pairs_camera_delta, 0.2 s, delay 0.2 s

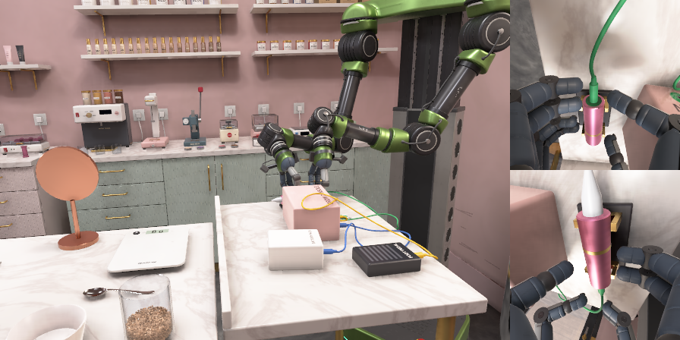R 134 82 1155, 30 95 -9, -17 15 97, 44, tips 0 -31 130, 12 30 131, -12 30 131. L 205 72 1165, -10 96 25, 12 26 -96, 24, tips 0 21 130, 12 -20 130, -12 -20 131. Base. Camera 401, -3 -97 -24

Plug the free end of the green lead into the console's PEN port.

R: position x=-1 y=-12 z=-1 thumb thumb_x=+0 thumb_y=+0 thumb_z=+0 index index_x=+0 index_y=+0 index_z=+0 middle middle_x=+0 middle_y=+0 middle_z=+0 | L: position x=+0 y=-2 z=+0 rotation rx=+0.0 ry=+0.0 rz=-0.1 grip=-1 thumb thumb_x=+0 thumb_y=+1 thumb_z=+0 index index_x=+0 index_y=+0 index_z=+0 middle middle_x=+0 middle_y=+0 middle_z=+0 | base forward=+0 left=+0 turn_left=+0.0
